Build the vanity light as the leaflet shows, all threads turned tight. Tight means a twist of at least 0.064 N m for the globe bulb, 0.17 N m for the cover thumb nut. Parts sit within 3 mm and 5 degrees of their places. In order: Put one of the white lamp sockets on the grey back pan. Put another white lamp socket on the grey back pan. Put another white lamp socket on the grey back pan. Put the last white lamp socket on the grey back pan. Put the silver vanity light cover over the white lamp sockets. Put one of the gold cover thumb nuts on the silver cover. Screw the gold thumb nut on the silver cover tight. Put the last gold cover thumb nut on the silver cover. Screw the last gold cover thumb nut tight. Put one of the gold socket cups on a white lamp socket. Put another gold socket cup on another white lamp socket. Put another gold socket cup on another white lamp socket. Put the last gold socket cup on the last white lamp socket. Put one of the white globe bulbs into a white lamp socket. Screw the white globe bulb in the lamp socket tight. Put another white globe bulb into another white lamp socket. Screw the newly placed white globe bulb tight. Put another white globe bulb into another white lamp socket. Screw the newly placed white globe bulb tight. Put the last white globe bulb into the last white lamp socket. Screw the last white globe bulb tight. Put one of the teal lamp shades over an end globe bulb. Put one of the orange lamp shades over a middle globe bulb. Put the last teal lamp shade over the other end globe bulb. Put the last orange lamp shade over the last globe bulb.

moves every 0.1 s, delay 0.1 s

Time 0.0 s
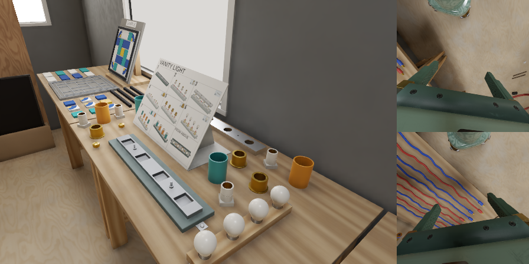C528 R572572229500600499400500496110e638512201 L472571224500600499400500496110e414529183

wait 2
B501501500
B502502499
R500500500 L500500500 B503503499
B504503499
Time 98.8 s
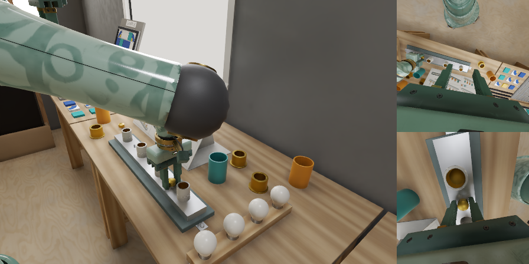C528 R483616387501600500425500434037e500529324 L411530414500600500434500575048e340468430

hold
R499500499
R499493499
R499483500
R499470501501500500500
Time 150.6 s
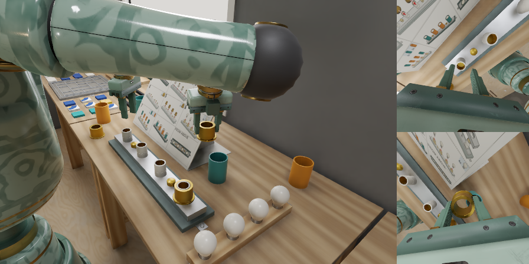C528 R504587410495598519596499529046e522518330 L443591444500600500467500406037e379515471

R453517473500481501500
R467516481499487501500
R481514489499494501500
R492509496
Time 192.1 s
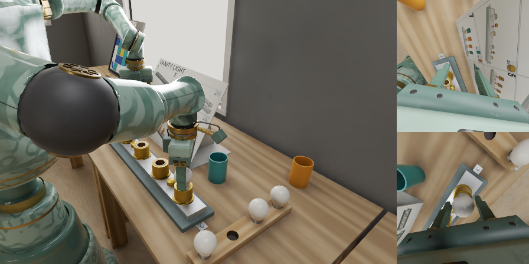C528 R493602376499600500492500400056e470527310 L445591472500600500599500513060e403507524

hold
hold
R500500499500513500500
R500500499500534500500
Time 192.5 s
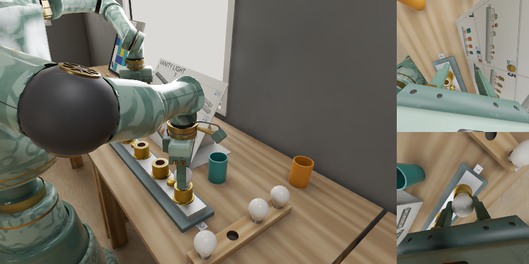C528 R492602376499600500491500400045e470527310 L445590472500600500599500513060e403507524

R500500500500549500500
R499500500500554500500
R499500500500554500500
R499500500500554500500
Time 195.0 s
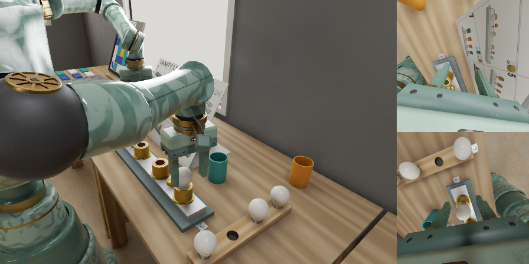C528 R498593362500600500421500439060e466527300 L445591472500600500599500513060e403507524

R517509451500452500500
R515509456500454500500
R511510467500465500500
R507511479500482499500
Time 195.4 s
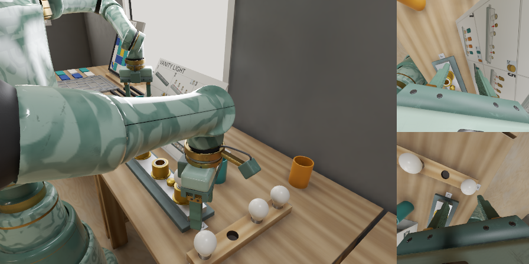C528 R505597342499600500477500403066e461522289 L445590472500600500599500513060e403507524

R504509489499494499500
R501504497499498500500
hold
hold
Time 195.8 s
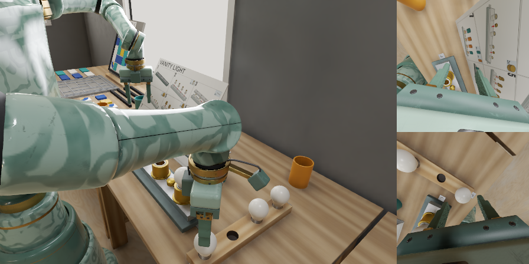C528 R507600338500600500488500401066e460523287 L445590472500600500599500513060e403507524

hold
R499507500
R499516499
R499524499
R500526499
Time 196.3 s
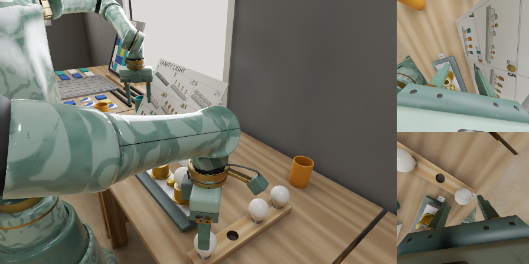C528 R506603338500600500488500401066e460524288 L445590472500600500599500513060e403507524

R500523500
R500516500500500499478
R500508500
hold
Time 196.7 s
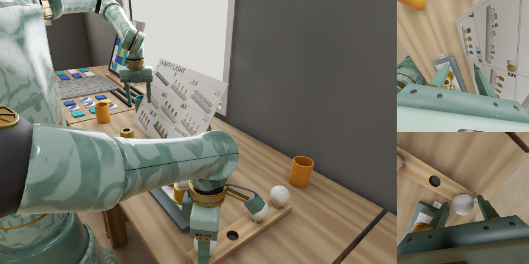C528 R507613338500600500488500401058e460530290 L445590472500600500599500513060e403507524

R499500500501500500497
hold
hold
R500499500
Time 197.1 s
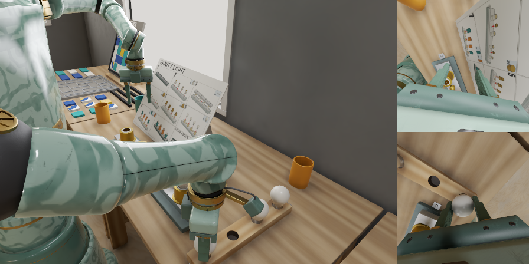C528 R506614338500600501488501401045e460530290 L445590472500600500599500513060e403507524

R500490500
R499478501500499500500
R494466509500492500500
R488459519500482500500
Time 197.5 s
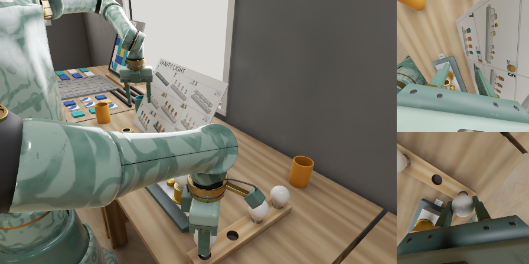C528 R506608338500600501490501401045e460528288 L445591472500600500599500513060e403507524

R482457530499470500500
R476459539499461501500
R473464544500457501500
R472468547500455500500
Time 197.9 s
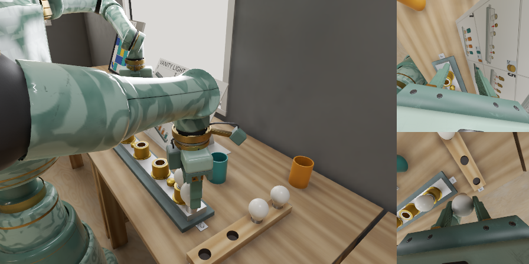C528 R497590352500600500537500407045e463518289 L445591472500600500599500513060e403507524

R470477547500454500500
R470486548500453501500
R471497548499452501500
R471505546500452500500
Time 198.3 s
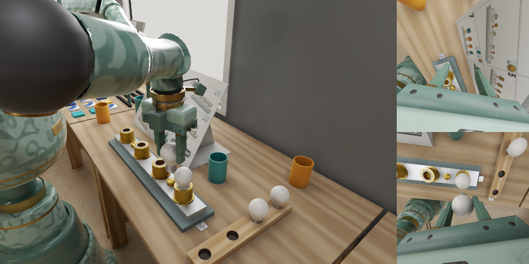C528 R485581373500600500589500454045e469511301 L445590472500600500599500513060e403507524

R473510544500455500500
R475512540500460500500
R481510530500470500500
R488507519501481500500
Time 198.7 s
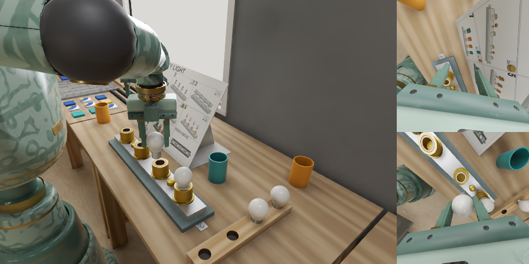C528 R473586390500600499599500516045e474511319 L445591472500600500599500513060e403507524

R494503509501491500500
hold
hold
hold
hold
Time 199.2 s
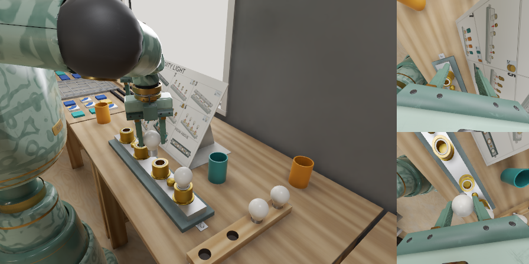C528 R471587394500600500596500528045e474511324 L445590472500600500599500513060e403507524

B499498508
B499495521
B498491535
B497487548
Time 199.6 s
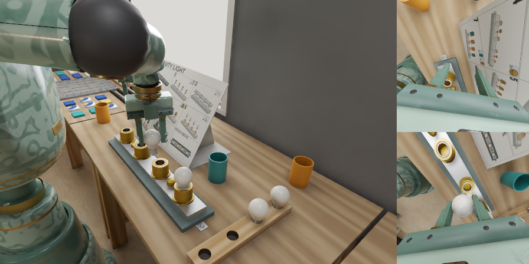C528 R470587397500600500595500532045e476511326 L441591474500600500598500517060e399507524

B496484558
B496482566
B496482570
B497481573
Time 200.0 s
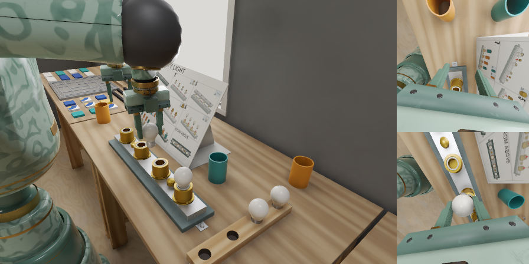C528 R467587406500600500587500549045e485511337 L424590477500600500594500535060e375507519

B497481570
B496483564
B496486556
B497488546
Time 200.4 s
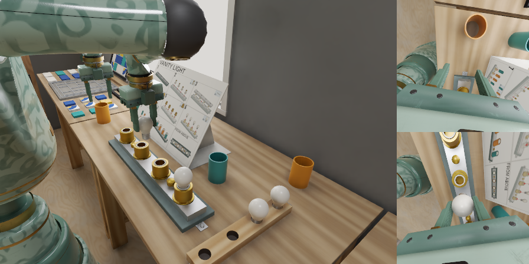C528 R461587417500600500575500566045e493511353 L405590477500600500584500554060e347507508

B498491533
B499495518
hold
hold
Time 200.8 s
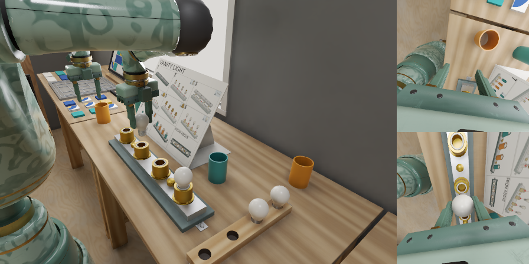C528 R458587421500600500570500572045e495511362 L397590476500600500579500561060e335507500

hold
hold
hold
R500503499500494500500
R499508499500489500500
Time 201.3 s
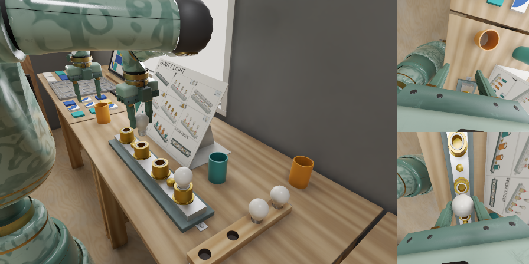C528 R458587421500600500570500572045e496511362 L397590476500600500580500561060e335507500

R499511499500491500500
R499512498500496500500
R499508498
hold
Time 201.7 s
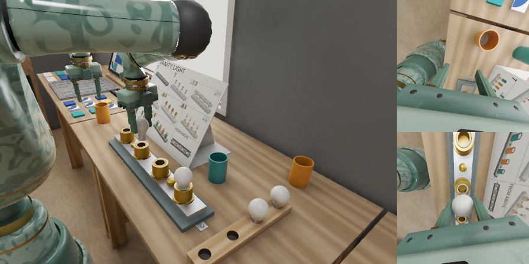C528 R458592420500600500561500579045e495513362 L397590476500600500580500561060e335507500

hold
R497504505
R494510509
R495513507
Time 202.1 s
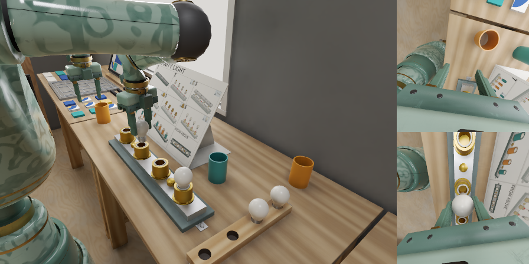C528 R457593421500600500561500579045e495514363 L397590476500600500580500561060e335507500

R498513502
R499513500
R500512499500504500500
R500508499500523500500
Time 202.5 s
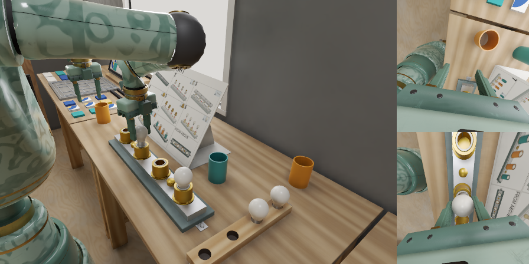C528 R456599423500600500561500579045e493518365 L397590476500600500580500561060e335507500

R500503500500544500500
R500502499500554500500
R500502499501556500500
R500502499501556500500
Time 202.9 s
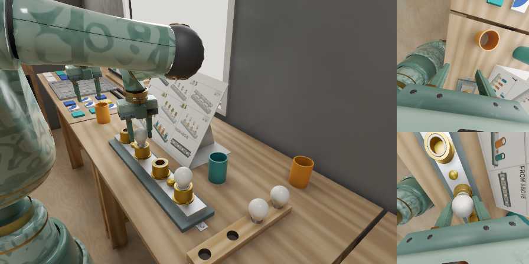C528 R456601423500600500593500536045e492523364 L397590476500600500580500561060e335507500

R500502499500557501500
R500502499500557501500
R500502499500556500500
R500502499500556500500e495522493
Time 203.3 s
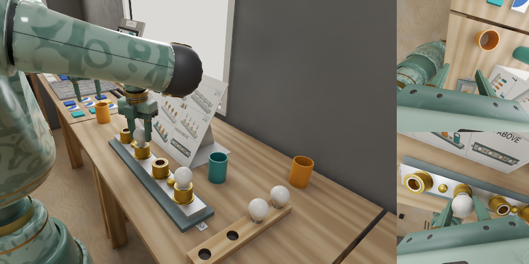C528 R456601423500600500589500454045e492530361 L397590476500600500580500561060e335507500

R500502499501556500500
R500502499501557500500e496512496
R499502499500557500500e498503499
R499502499500557501500e500500500
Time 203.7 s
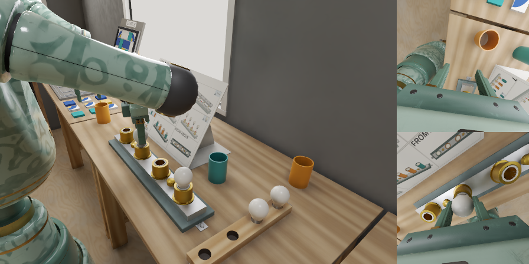C528 R456601423500600501525500403045e490538359 L397590476500600500580500561060e335507500

R500502499500556501500e501500500
R500502499500556500500e499504499
R500502499500556500500
R499502499501556500500
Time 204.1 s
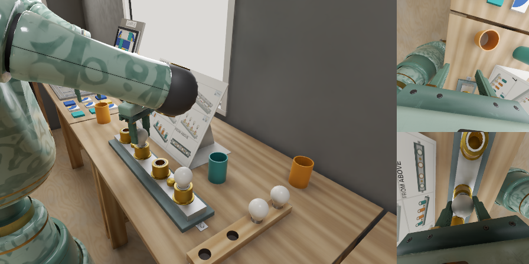C528 R456601423500600500444500417045e490538359 L397591476500600500580500561060e335507500

R499502499501553500500
R500502499500534501500
hold
hold
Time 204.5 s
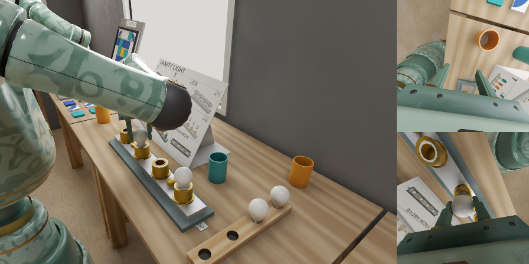C528 R456601423500600501404500473045e487544357 L397590476500600500580500561060e335507500

hold
R499501499500500500511
hold
hold
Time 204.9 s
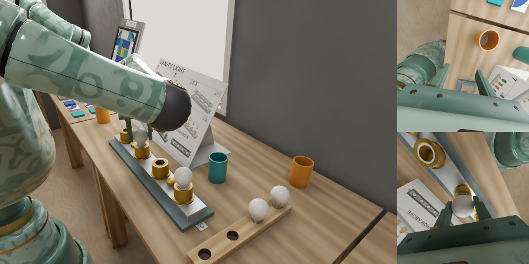C528 R456601423500600500403500474056e487545357 L397591476500600500580500561060e335507500

hold
R500499500500488500500
R500499500499466500500
R500499500499451500500
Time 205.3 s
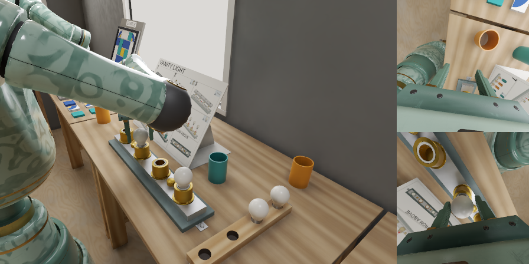C528 R456602423500600500405500468056e488544357 L397590476500600500580500561060e335507500

R500499500500447500500
R500499500500446500500
R500499500500446500500
R500499500500446500500
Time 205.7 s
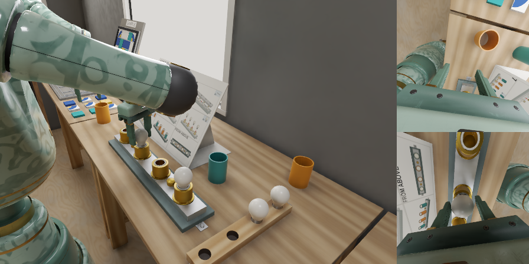C528 R456602423500600500455500410056e490536359 L397590476500600500580500561060e335507500

R500499500500446500500
R500499500500446500500
R500499500500446500500
R500500500500446499500
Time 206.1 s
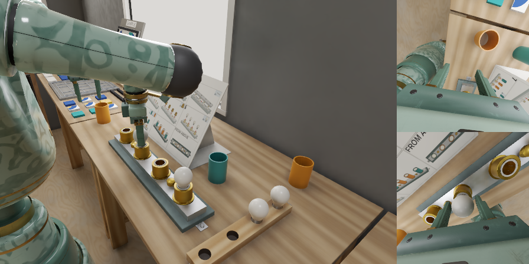C528 R456602423500600500535500406056e492529362 L397590476500600500580500561060e335507500

R500500500500446499500
R500499499499446500500
R499499499499446500500
R499499500500446500500
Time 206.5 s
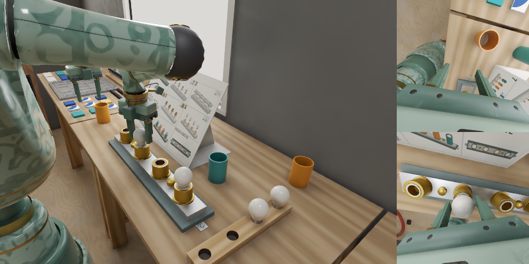C528 R456602423500600500593500462056e492522365 L397591476500600500580500561060e335507500

R500499500500446500500
R500499500500446500500
R500500500500446500500
R500500500500446500500
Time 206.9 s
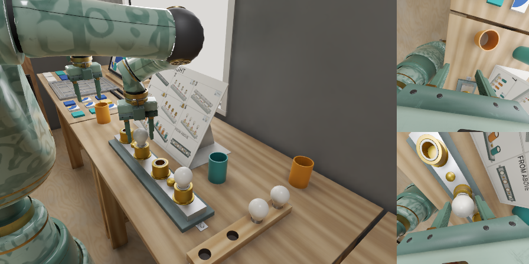C528 R456601423500600500591500542056e492515368 L397590476500600500580500561060e335507500

R500499500500445499500
R500499500499445499500
R499499499499446500500
R500499500500447500500
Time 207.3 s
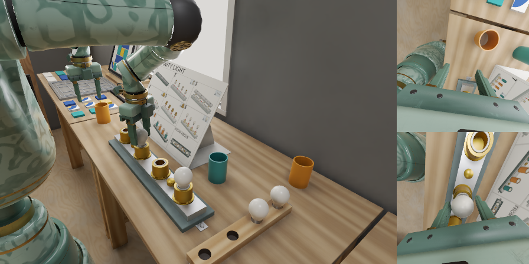C528 R456602423500600500530500595056e491510371 L397590476500600500580500561060e335507500

R500500500500446500500
R499500500499446499500
R500499500500445499500
R500499500500446500500
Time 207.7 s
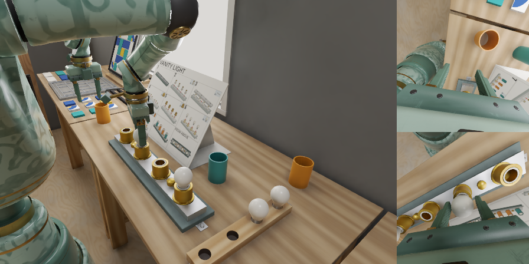C528 R456602423500600500451500587056e489505373 L397590476500600500580500561060e335507500

R500499499499446500500
R500499499499458500500
R500500500500480500500
hold
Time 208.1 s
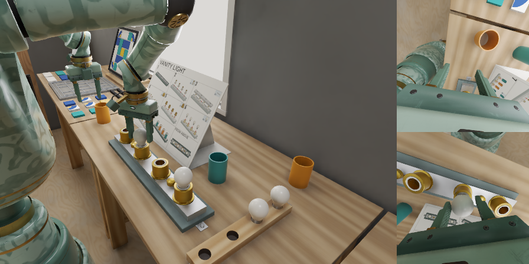C528 R456601422500600500405500531056e487501375 L397590476500600500580500561060e335507500

hold
hold
R499499500500500499487
hold
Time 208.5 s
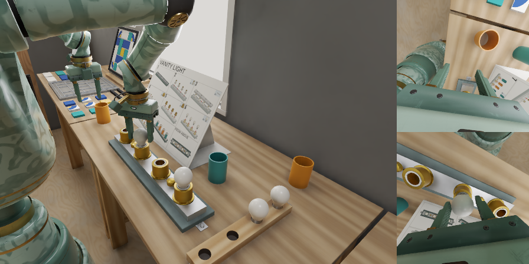C528 R456602423500600500404500527056e487501375 L397590476500600500580500561060e335507500

R500500499500500500500
hold
R500500499500513500500
R499500500500536500500
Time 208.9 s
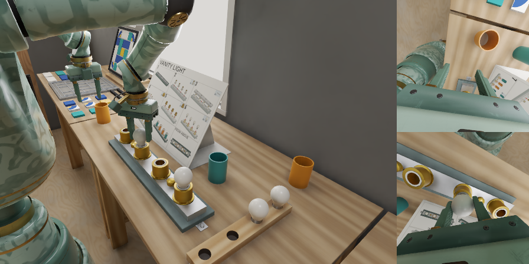C528 R456602423500600500404500529045e487501375 L397590476500600500580500561060e335507500

R499500500500553501500
R499500499500558501500
R499500499501558501500
R499500500501559500500
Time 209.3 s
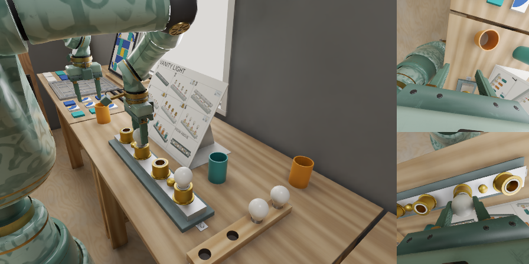C528 R456602422500600500451500587045e489504373 L397591476500600500580500561060e335507500

R499500500500559501500
R499501500501558501500
R499501500501558500500
R499501500501558500500
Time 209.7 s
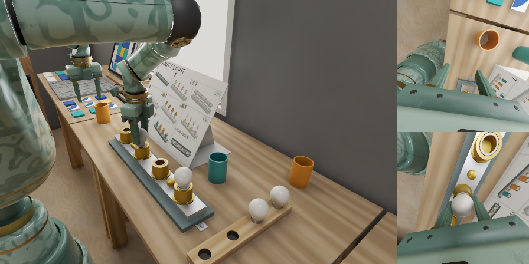C528 R456602422500600500537500593045e491509371 L397590476500600500580500561060e335507500

R499501500501557501500
R499501500501558501500
R500501500500558501500
R500501500500558501500
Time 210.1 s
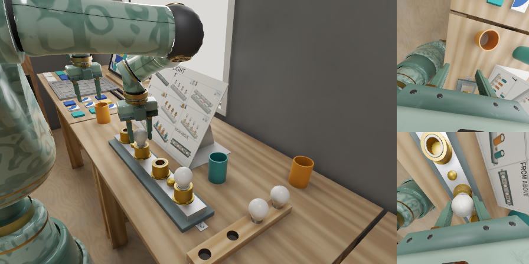C528 R456602422500600500595500531045e492515368 L397590476500600500580500561060e335507500

R500501500501558500500
R500501500501558500500
R500501500500558500500
R500501500500558501500
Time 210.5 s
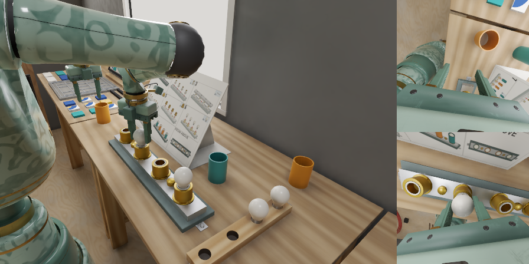C528 R456602422500600500585500447045e493522365 L397590476500600500580500561060e335507500

R500501500501559501500
R500501500501558500500
R500501500500558500500
R500501500500558500500
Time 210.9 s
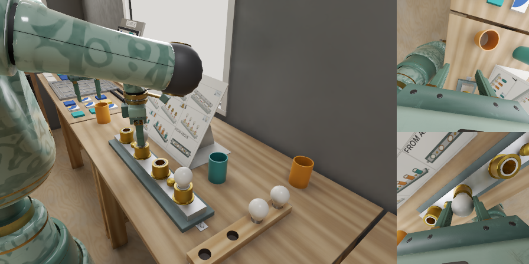C528 R456602423500600500513500401045e492529362 L397590476500600500580500561060e335507500

R500501499501558500500
R500501499501558500500
R500502499501558501500
R500502499500558501500
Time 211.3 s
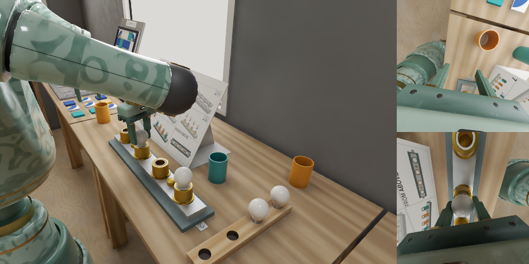C528 R456602423500600500432500427045e490537359 L397590476500600500580500561060e335507500

R500502499500544500500
R500501499500521500500
hold
hold
